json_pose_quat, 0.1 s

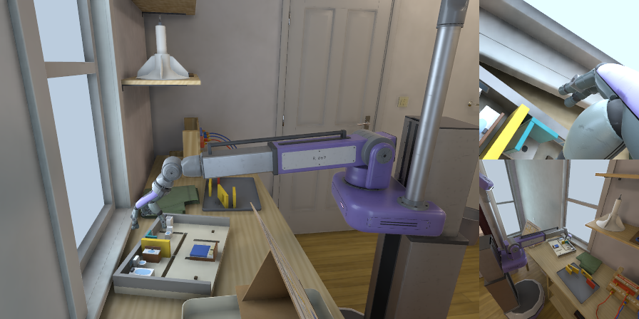R 819 162 922, -10 4 -99, 99 0 -10, 92, tips 15 -7 123, 23 103 119, 6 97 125, -9 31 78, -19 33 70. Base. Camera 424 1068 1471, 8 -95 -30, -100 -9 1
{"arm": {"position": [0.819, 0.162, 0.922], "rotation": [0.051, -0.706, -0.706, 0.023], "gripper": 0.092, "thumb": [0.015, -0.007, 0.123], "index": [0.023, 0.103, 0.119], "middle": [0.006, 0.097, 0.125], "ring": [-0.009, 0.031, 0.078], "little": [-0.019, 0.033, 0.070]}, "base": [0.000, 0.000, 0.000]}

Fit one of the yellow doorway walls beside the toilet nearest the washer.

{"arm": {"gripper": 0.093, "thumb": [0.015, -0.010, 0.122], "index": [0.024, 0.104, 0.119], "middle": [0.007, 0.105, 0.123], "little": [-0.018, 0.032, 0.070]}}
